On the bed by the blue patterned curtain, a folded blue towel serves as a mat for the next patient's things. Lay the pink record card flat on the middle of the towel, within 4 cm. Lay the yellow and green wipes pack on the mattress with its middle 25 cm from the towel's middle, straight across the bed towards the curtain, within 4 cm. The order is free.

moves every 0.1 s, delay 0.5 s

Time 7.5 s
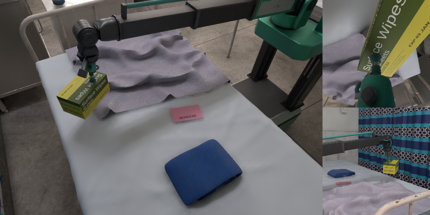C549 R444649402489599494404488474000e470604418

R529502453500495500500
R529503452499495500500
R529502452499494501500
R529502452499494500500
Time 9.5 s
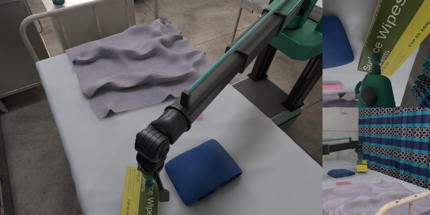C549 R494672318492599490419488443000e514624342

hold
R500500501500500500530
R500499501
R500498500
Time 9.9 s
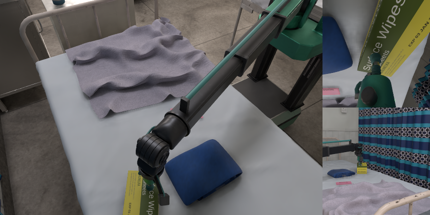C549 R494675318492599491419488443000e514627342

R500495501498500501500
R501487505493500505500
R504479511488500510500
R510473523485501513500
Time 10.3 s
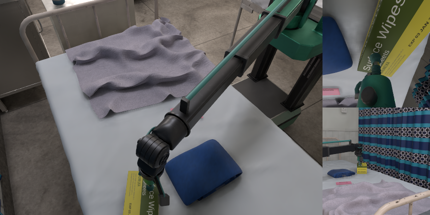C549 R494675318492599491419488442000e514627342

R514473533484501513500
R518479542484501513500
R520486548484501513500
R521494551484502513500
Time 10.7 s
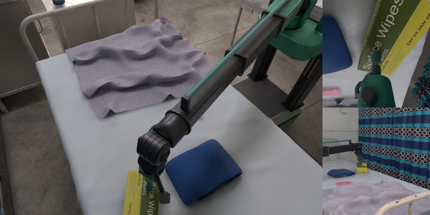C549 R495670320485597482420478444040e518624348

R521498551484502513500
R521501550484502513500
R521501550485502513500
R521502550489502509500
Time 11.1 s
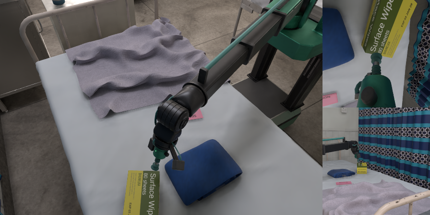C549 R501662334470588464425455452040e533621374

R520501549494502505500
R520501551498502502500
R521501551500503500500
R521504550501503499500
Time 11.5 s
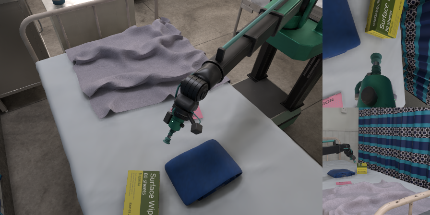C549 R511661358451568445436429469040e551629403

R520508549503503498500
R519516547508502493500
R518523543512502488500
R515529535514502486500
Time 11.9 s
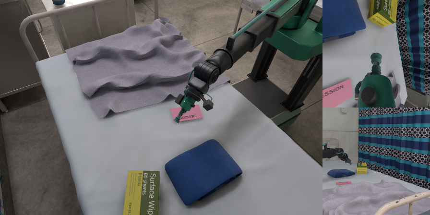C549 R518661376447563443439425474040e562631424

R510532526514502486500
R507532518515502485500
R505529511515501485500
R503523507514500485500
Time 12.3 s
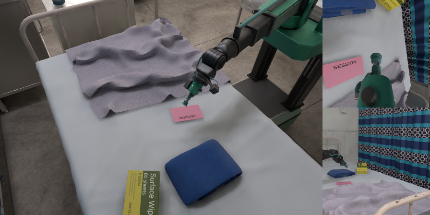C549 R528668399451573452431434470040e569632439

R502518505513500486500
R501510502509500490500
hold
hold
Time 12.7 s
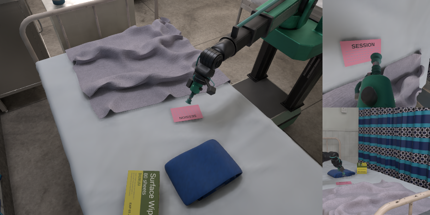C549 R531679407465588467420453462040e565636439

hold
R498507500505500495460
R497515499511500489500
R496519498513500486500
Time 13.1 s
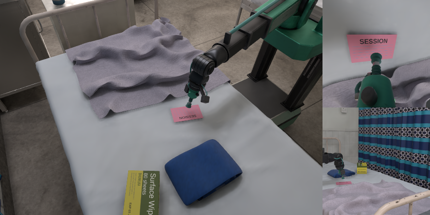C549 R532685408480596481414474456040e559638434

R497518499512500487500
R499515500508500492500
R500512500
R501509500
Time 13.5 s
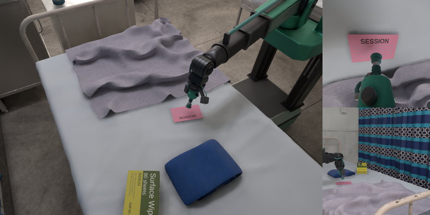C549 R531688408488599488413483454040e555639431

R500506500
hold
hold
R500499500
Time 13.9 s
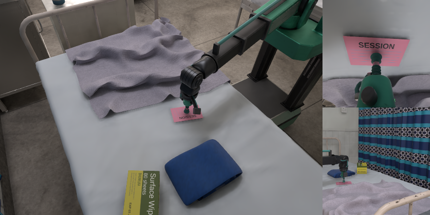C549 R530694408500600500412500453000e549644425

R500491500
R499479500
R500467500
R500461497
R501458492
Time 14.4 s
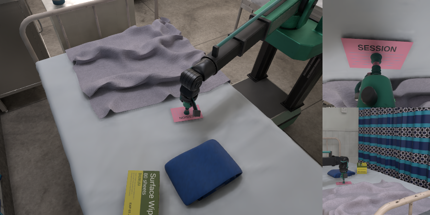C549 R531695408500600500412500453000e549645425

R502467484
R503480478
R502492483
hold
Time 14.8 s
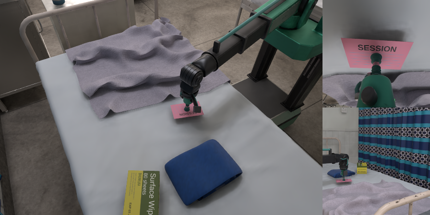C549 R531686408499600500412499453000e549635425

hold
hold
R503498483500499500500
R505496466500497500500
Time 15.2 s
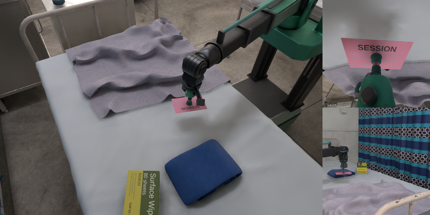C549 R531674400499600500412500453000e549626418

R507495452500495500500
R507495446500494500500
R508496443500493500500
R508499442500493500500
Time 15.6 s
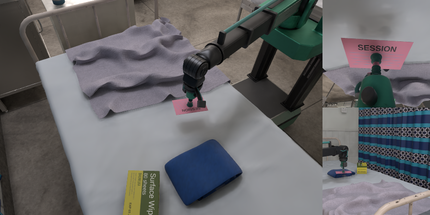C549 R532673398500600500412499453000e550626416

R508501444500493499500
R508504444499494499500
R508509445499495500500
R508514448500496500500
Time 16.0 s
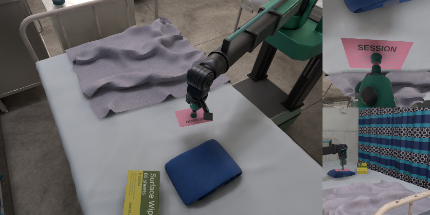C549 R534672380499600500415500447000e551624396

R506520462500497500500
R503524476
R501520490
R501514497
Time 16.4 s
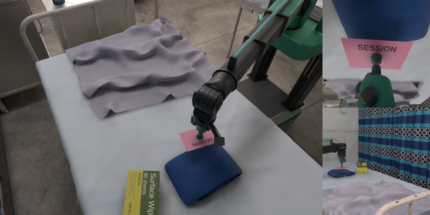C549 R538673356500600500420500439000e553626374

R500507500
hold
hold
R500503501500500500530
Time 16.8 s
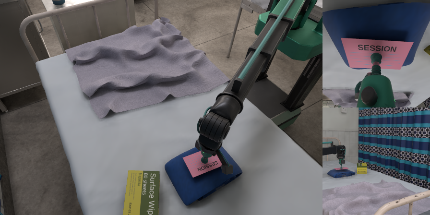C549 R540682341500600500423500437000e554633362

R500502501
R500500501
R500498501499500501500
R500490500493500504500
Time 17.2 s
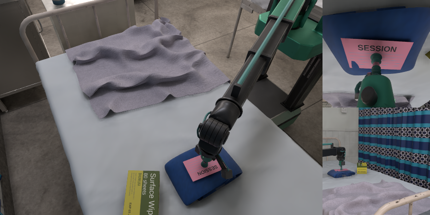C549 R540683341500600500423500437000e554635362

R500483500487500508500
R500473502484500511500
R501466503483500512500
R505462507483500511500
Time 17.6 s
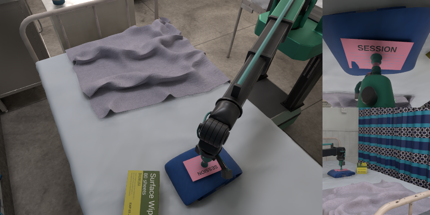C549 R540683341499600499423499437040e554634363

R508461512482500511500
R513466519483500511500
R516472525483500511500
R519481529483500512500
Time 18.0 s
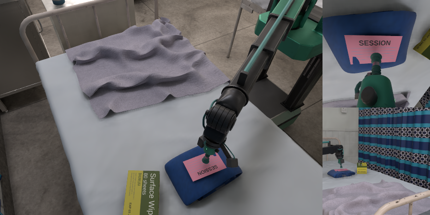C549 R540671342484596476425472440040e561627373

R518488529483500511500
R516493525483500511500
R512496519484500510500
R507499510490500507500
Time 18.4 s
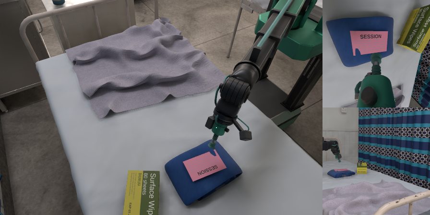C549 R546657351470583453431447450040e573619391

hold
hold
hold
hold
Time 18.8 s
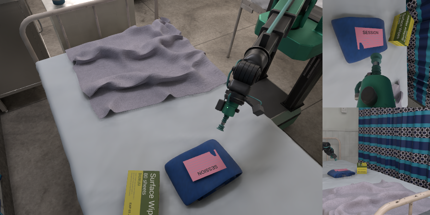C549 R552655359459567438440429463040e585624410

hold
hold
hold
hold
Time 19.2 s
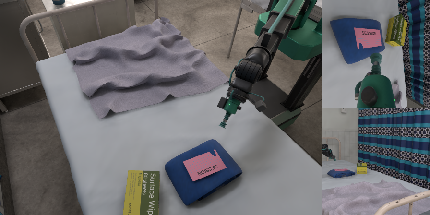C549 R552655360457563435442426466040e587625412

hold
hold
hold
hold
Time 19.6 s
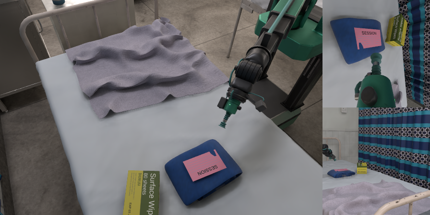C549 R552655360458564436442426466040e587625412

hold
hold
hold
hold
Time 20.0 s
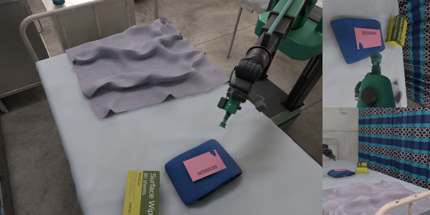C549 R552655360458564436442426465040e587625412

done
